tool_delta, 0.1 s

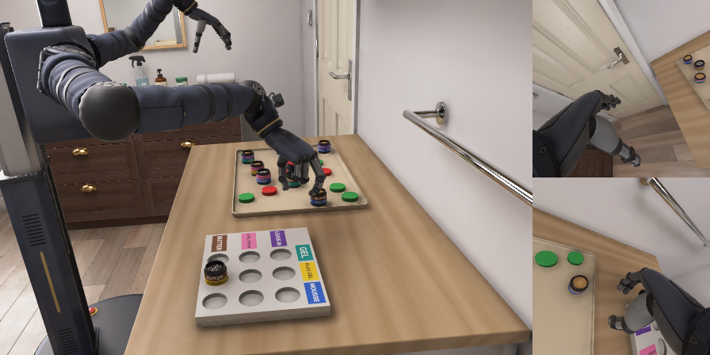R 52 385 862, 0 100 -1, 89 0 -46, 50, tips 15 14 124, 24 79 125, 6 79 125, -10 40 66, -21 40 59. L -196 147 1548, 0 100 0, -95 0 -32, 96, tips 15 12 123, 21 -106 124, 4 -106 125, -13 -107 122, -28 -104 102. Base. Camera 467, -2 38 92, 100 6 0

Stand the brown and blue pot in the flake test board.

R549507502500500495501t500500500i500500500m500500500r500500500l500500500 L500500500
